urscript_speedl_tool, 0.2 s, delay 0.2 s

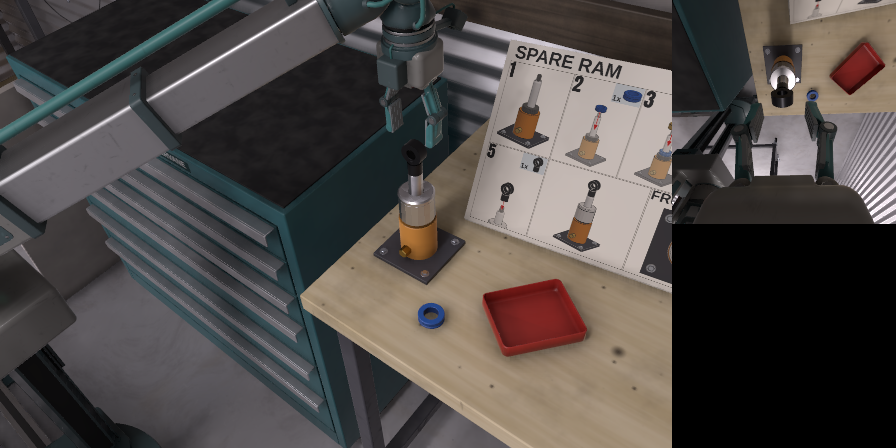R 40 513 691, 0 100 0, 74 0 -67, 54. Base. Camera 1646, -9 70 71, 99 13 0

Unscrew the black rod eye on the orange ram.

speedl(in_tool([-0.001, -0.004, 0.057, 0.00, 0.00, 0.00]), a=5)
rq_move(111)
set_base([0.000, 0.000, 0.00])
